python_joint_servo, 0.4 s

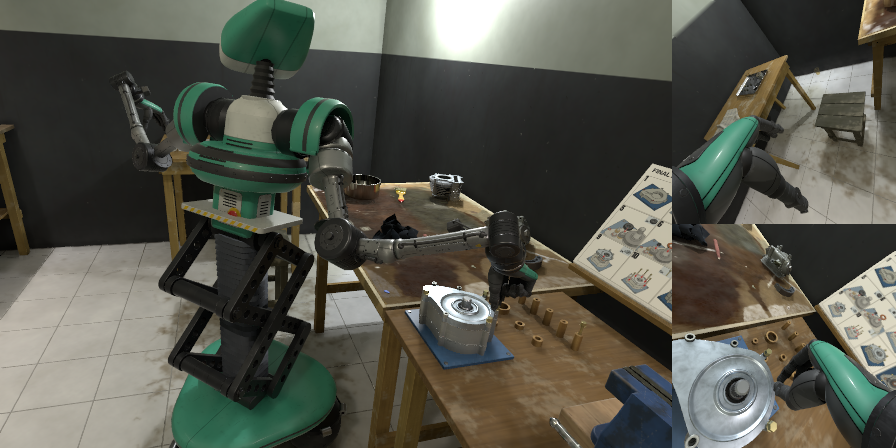R joints -34 25 103 85 77 -99 -62, -12 -691 103, 0 0 -100, 97 -24 0, 0, tips 17 40 123, 16 54 125, 6 45 72, -10 40 64, -22 40 57. L joints 5 50 79 90 59 -115 -44, 241 678 225, 0 0 -100, -100 0 0, 96, tips 15 12 123, 21 -106 124, 4 -106 125, -13 -107 122, -28 -104 102. Torso joints 201. Base. Camera -838 -746 581, 81 44 -39, 50 -86 6
right.servo_j([-0.594, 0.439, 1.802, 1.480, 1.342, -1.721, -1.082])
right.gripper.move(0.000)
right.move_thumb(0.017, 0.040, 0.123)
right.move_index(0.016, 0.054, 0.125)
right.move_middle(0.006, 0.045, 0.072)
right.move_ring(-0.010, 0.040, 0.064)
right.move_little(-0.022, 0.040, 0.057)
left.servo_j([0.085, 0.872, 1.376, 1.573, 1.024, -2.008, -0.764])
left.gripper.move(0.096)
left.move_thumb(0.015, 0.012, 0.123)
left.move_index(0.021, -0.106, 0.124)
left.move_middle(0.004, -0.106, 0.125)
left.move_ring(-0.013, -0.107, 0.122)
left.move_little(-0.028, -0.104, 0.102)
torso.move(0.201)
base.move(0.000, 0.000, 0.000)

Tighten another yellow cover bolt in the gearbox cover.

right.servo_j([-0.594, 0.440, 1.803, 1.476, 1.340, -1.719, -1.084])
right.gripper.move(0.006)
right.move_thumb(0.016, 0.031, 0.124)
right.move_index(0.015, 0.061, 0.126)
right.move_ring(-0.010, 0.040, 0.063)
right.move_little(-0.021, 0.040, 0.056)
